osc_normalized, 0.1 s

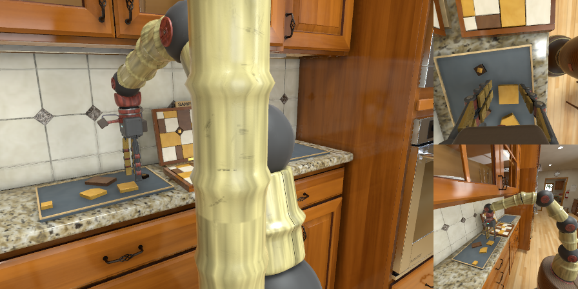R 628 -186 58, 0 -1 -100, -93 37 -1, 64. Base. Camera -121 322 351, 61 -75 -23, -78 -63 -2

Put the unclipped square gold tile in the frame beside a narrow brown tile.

[0.013, 0.042, -0.014, 0.006, -0.008, -0.007, 0.03, 0.000, 0.000, 0.000]
